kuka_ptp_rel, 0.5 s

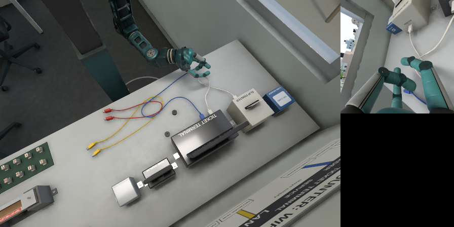R joints 85 -21 120 103 -47 85, 282 -321 111, 70 -58 -42, -35 23 -91, 27, tips 0 30 107, 16 9 152, -15 9 153. Torso joints 635. Base. Camera -76 -677 798, 15 34 -93, 87 -50 -5

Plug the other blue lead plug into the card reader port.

PTP_REL {A1 11.05, A2 5.81, A3 -0.30, A4 -6.93, A5 -28.69, A6 9.86}
GRIP(27.6)
